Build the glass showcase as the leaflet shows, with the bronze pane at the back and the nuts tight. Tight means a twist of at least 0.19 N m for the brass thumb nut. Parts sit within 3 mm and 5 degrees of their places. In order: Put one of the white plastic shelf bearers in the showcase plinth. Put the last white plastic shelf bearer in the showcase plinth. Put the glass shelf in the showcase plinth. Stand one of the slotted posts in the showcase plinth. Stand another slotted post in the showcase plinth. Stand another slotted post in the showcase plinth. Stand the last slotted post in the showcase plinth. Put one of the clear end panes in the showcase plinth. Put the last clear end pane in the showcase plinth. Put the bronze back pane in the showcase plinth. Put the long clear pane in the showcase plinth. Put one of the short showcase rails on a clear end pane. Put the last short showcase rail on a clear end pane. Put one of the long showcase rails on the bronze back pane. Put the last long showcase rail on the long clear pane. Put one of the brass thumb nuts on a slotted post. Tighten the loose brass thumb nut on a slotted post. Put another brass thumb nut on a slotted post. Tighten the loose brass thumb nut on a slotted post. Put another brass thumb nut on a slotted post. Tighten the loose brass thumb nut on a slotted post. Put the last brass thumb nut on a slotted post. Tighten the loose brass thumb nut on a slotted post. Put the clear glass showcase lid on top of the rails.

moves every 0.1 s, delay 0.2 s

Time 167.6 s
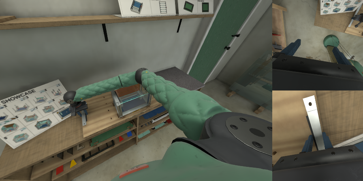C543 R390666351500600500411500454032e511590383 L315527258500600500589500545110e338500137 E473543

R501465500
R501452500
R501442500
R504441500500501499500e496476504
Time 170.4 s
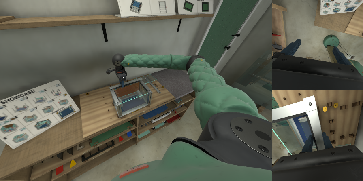C543 R468621394500600500454500589032e595569386 L314527258500600500589500545110e337501136 E473543

R501499500
R501500500
R501501500
R502501499
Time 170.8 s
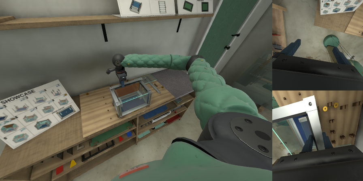C543 R468621394500600500454500589032e594569386 L314527258500600500589500545110e337501136 E473543

R502500499
R502499499
R502499499
hold
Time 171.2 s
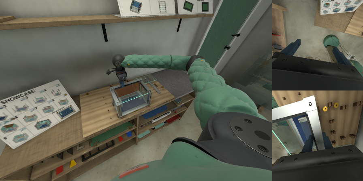C543 R468622394500600500454500589032e594569386 L314527258500600500589500545110e337501136 E473543

R502499500
R501499501
R501500501
R501502500
R501504499
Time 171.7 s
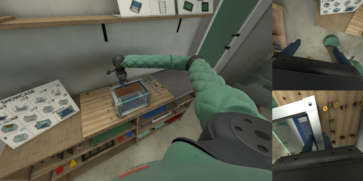C543 R468623394500600500454500589032e594569386 L314527258500600500589500545110e337501136 E473543

R501506499499500500500
R501499500500500500500
hold
hold
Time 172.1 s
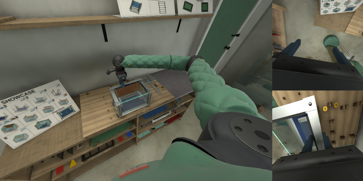C543 R468623395500600500454500589032e594569387 L314527258500600500589500545110e336501137 E473543

R501499500
R501499500500500500500
hold
hold
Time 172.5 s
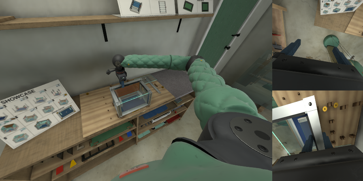C543 R468622394500600500454500589032e594569386 L314527258500600500589500545110e337501137 E473543

hold
R501497500
R501496500
R501495500
hold
R502497499
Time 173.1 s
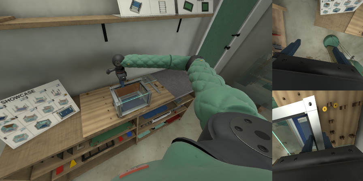C543 R467622395500600500454500589032e594569386 L314527258500600500589500545110e337501136 E473543

hold
hold
hold
R502500498499500500500
R502501497
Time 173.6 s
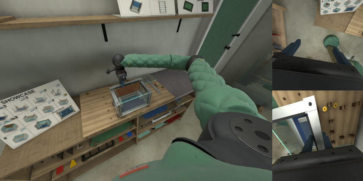C543 R468621395500600500454500589032e594569386 L314527258500600500589500545110e337501136 E473543

R502501498
R502501499
hold
R502500499
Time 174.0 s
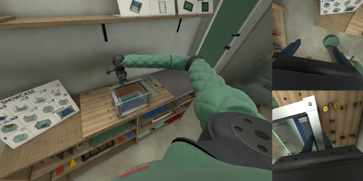C543 R468622394500600499454501589032e594569386 L314527258500600500589500545110e337501136 E473543

R502499499500501501500
R503499499
R503499500
R502500501
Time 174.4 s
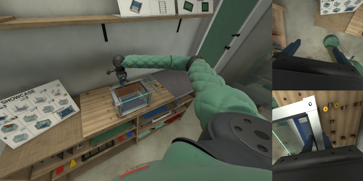C543 R468623394499600499454500589032e595570386 L314527258500600500589500545110e337501136 E473543

R502501501
R502502500
R502503500
R502504500
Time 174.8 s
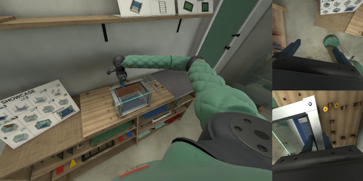C543 R468623394499600499455500589032e595570386 L314527258500600500589500545110e337501137 E473543

R502503500
R502502499
R503501500
hold
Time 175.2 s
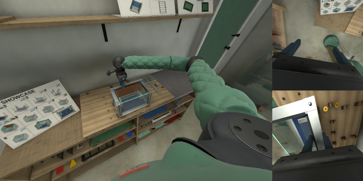C543 R468625394500600499455500589032e595571386 L314527258500600500589500545110e337501137 E473543

R502500501
hold
R501501500
hold
R502501499
R502502499
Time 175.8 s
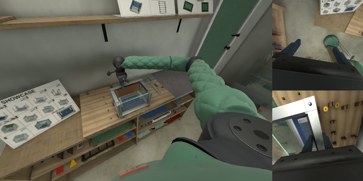C543 R468625394500600499455501589032e594571386 L314527258500600500589500545110e337501137 E473543

R503502499
R503503500
hold
R502499500
hold
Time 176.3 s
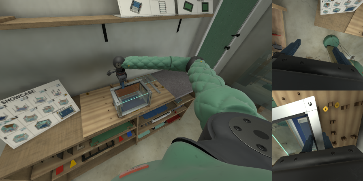C543 R468625394499600499455500589032e595571386 L314527258500600500589500545110e337501137 E473543

hold
hold
hold
hold
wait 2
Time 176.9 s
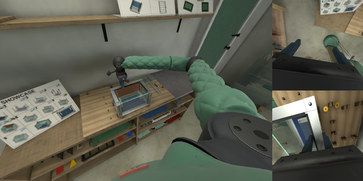C543 R468625394499600499455500589032e595571386 L314527258500600500589500545110e337501137 E473543

hold
R503500500
R502500500
R502500499
hold
R503500499
hold
R504500500500500500500
R503500500
hold
R502500500
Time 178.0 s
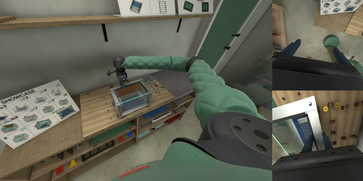C543 R468625394499600499455500589032e595571386 L314527258500600500589500545110e337501137 E473543

hold
R502501499
hold
R503500499
hold
R503500500
hold
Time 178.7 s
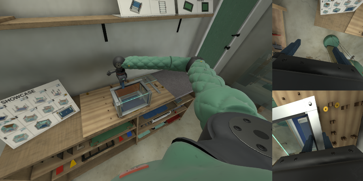C543 R468625394499600500454500589032e595571386 L314527258500600500589500545110e337501137 E473543

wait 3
R503500501
hold
hold
R502500500
hold
R503500499
R504500499
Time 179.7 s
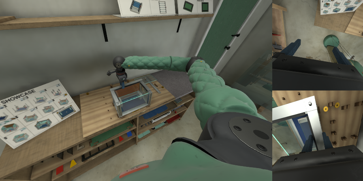C543 R468625394499600499454500589032e595571386 L314527258500600500589500545110e337501137 E473543

R504500500
R504500501
hold
R503500501
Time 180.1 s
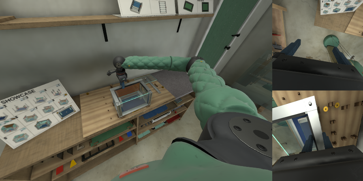C543 R468625394499600499454500589032e596571386 L314527258500600500589500545110e337501137 E473543

R502500501
R502500500
R502501499
R503500499
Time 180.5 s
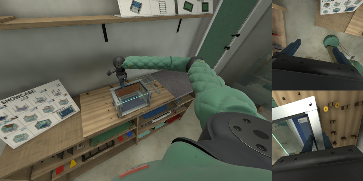C543 R468625394499600499454500589032e595571386 L314527258500600500589500545110e337501137 E473543

R504500499
R504500500
hold
R503500500
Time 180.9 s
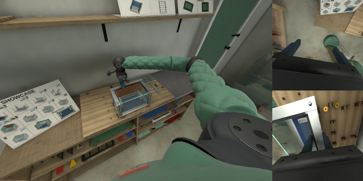C543 R468625394499600500454500589032e595571386 L314527258500600500589500545110e337501137 E473543

hold
hold
hold
R503498500
R503496500
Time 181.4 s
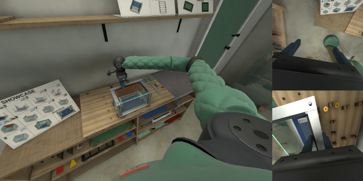C543 R468625394499600499454500589032e595571386 L314527258500600500589500545110e337501137 E473543

R503494500
R503492500
hold
hold
hold
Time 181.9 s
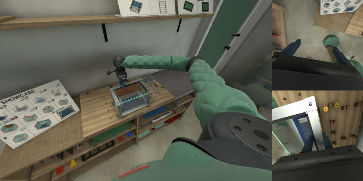C543 R468623394499600499454500589032e595570386 L314527258500600500589500545110e337501136 E473543

R503495501
R503492501
hold
R503496500
hold
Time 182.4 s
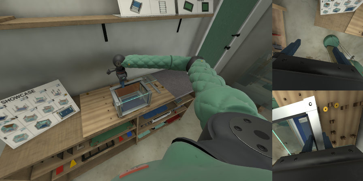C543 R468622394499600499454500589032e595570386 L314527258500600500589500545110e337501136 E473543

hold
hold
hold
hold
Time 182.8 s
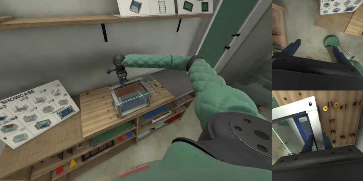C543 R468621394499600499455500589032e595570386 L314527258500600500589500545110e336501136 E473543

R501499499
hold
hold
hold
hold
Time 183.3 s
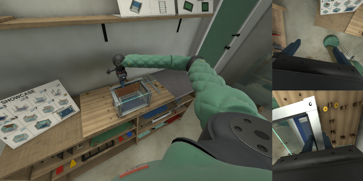C543 R468622394499600499455500589032e595570386 L314527258500600500589500545110e337501136 E473543

R501499500
R501500500500499500500
R501500500
R501500499
hold
R502499498
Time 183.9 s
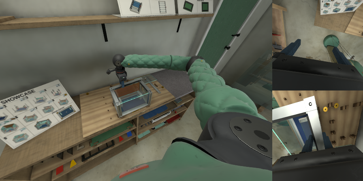C543 R468622394499600499454500589032e595570386 L314527258500600500589500545110e337501136 E473543

R503499499
R503499500
R502499501
R502500501
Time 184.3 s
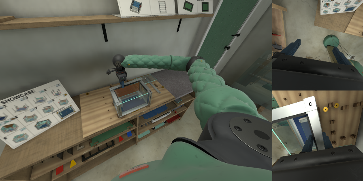C543 R468622394499600499454500589032e595570386 L314527258500600500589500545110e337501136 E473543

R501502500
R501503500
R502503499
R502502499
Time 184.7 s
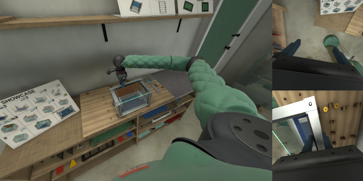C543 R468623394499600499454500589032e595571386 L314527258500600500589500545110e337501137 E473543

R502501499
R502500500
hold
R502499501
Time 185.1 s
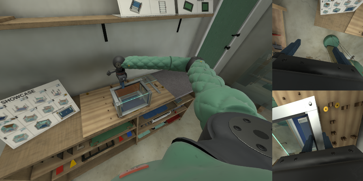C543 R468625394499600499454500589032e595571386 L314527258500600500589500545110e337501136 E473543

hold
R501499501
R501499500
R501500499
R502500498
R503500499
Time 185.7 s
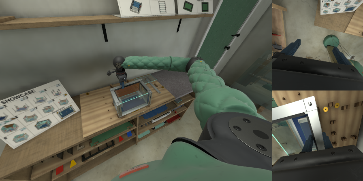C543 R468625394499600499454501589032e595571386 L314527258500600500589500545110e337501137 E473543

R503500500
hold
R502500501
R501501501
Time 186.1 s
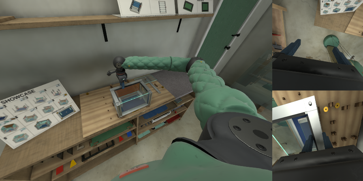C543 R468625394499600499454500589032e595572386 L314527258500600500589500545110e337501136 E473543

hold
R501501500
R501502499
hold
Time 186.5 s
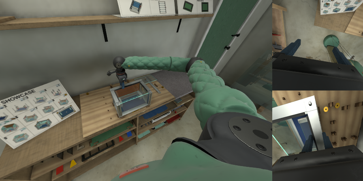C543 R468625394499600499454501589032e595572386 L314527258500600500589500545110e336501137 E473543

R502502500
hold
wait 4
R502500501
R501500501
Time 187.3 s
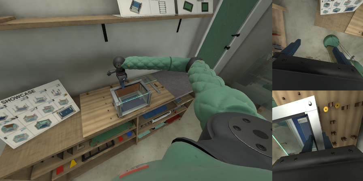C543 R468625394499600499454500589032e595572386 L314527258500600500589500545110e336501137 E473543

R501500500
R501500499
R502499498
R503499498
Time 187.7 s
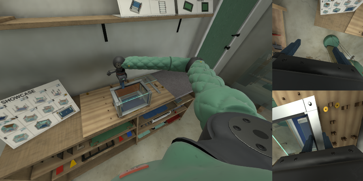C543 R468625394499600499454501589032e595572386 L314527258500600500589500545110e337501137 E473543

R503500499
R503499501
R502499501
R501500501
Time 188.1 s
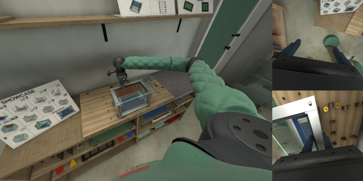C543 R468625394499600499454500589032e595572386 L314527258500600500589500545110e337501136 E473543

hold
hold
R502500500
hold
hold
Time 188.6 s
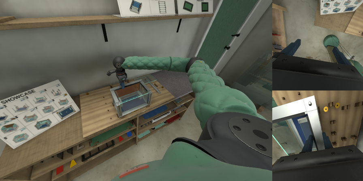C543 R468625394499600499454501589032e595572386 L314527258500600500589500545110e337501137 E473543

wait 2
R502499501
R501500501501501500500
R501500500
R501499499
R502499498
R502500498
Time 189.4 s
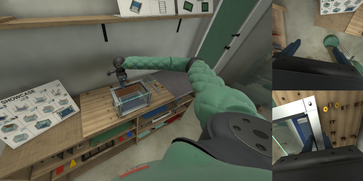C543 R468625394499600500454500589032e595572386 L314527258500600500589500545110e337501137 E473543

R503500499
R503500500
R503499501
R502499501
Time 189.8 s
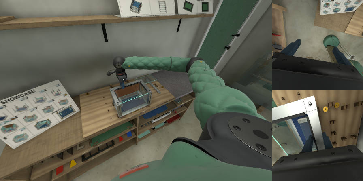C543 R468625394499600500454500589032e595572386 L314527258500600500589500545110e337501136 E473543

R501500501
R501500500500500500500
hold
hold
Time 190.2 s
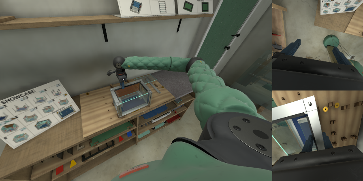C543 R468625394499600499454500589032e595572386 L314527258500600500589500545110e337501137 E473543

hold
R502497499
R502495499
R502493500
R502493500
hold
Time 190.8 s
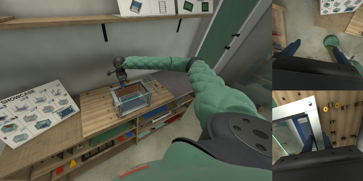C543 R468625394499600499454500589032e595572386 L314527258500600500589500545110e337501136 E473543

hold
hold
R502494500
R502491500
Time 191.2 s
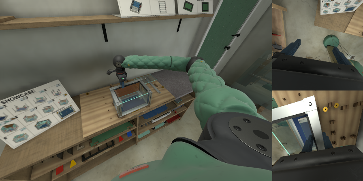C543 R468623394499600499454500589032e595571386 L314527258500600500589500545110e337501136 E473543

R502492499
hold
hold
R501499500
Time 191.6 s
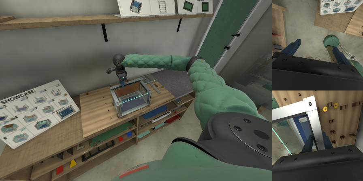C543 R468621394499600500454500589032e595570386 L314527258500600500589500545110e337501136 E473543

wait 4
R502499500
hold
hold
R502498499
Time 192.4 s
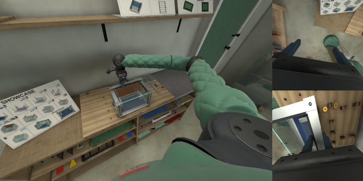C543 R468621394499600499454500589032e595570386 L314527258500600500589500545110e337501136 E473543

hold
R501499499
R501501499499500500500
R501501499
R501500499
R501499498
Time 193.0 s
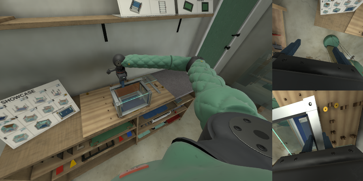C543 R468622394499600498454501589032e595570386 L314527258500600500589500545110e337501136 E473543

R502499498
R503499500
R503499501
R502499501
